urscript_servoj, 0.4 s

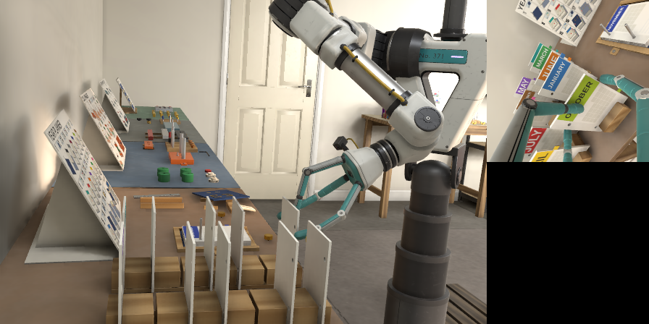R joints 106 6 -126 105 -121 103 146, 557 -133 946, 62 -61 -49, -35 34 -87, 93, tips 0 23 184, 59 34 202, -59 34 201. Torso joints 368. Base. Camera 1400 330 1222, -82 -54 -19, -56 82 6
servoj([1.8460, 0.0984, -2.2071, 1.8338, -2.1096, 1.7951, 2.5478])
rq_move(119)
set_thumb([0.000, 0.023, 0.184])
set_index([0.059, 0.034, 0.202])
set_middle([-0.059, 0.034, 0.201])
set_torso([0.368])
set_base([0.000, 0.000, 0.0000])

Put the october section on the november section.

servoj([1.8598, 0.1039, -2.1997, 1.8417, -2.1015, 1.7982, 2.5405])
rq_move(147)
set_index([0.047, 0.028, 0.203])
set_middle([-0.047, 0.028, 0.203])
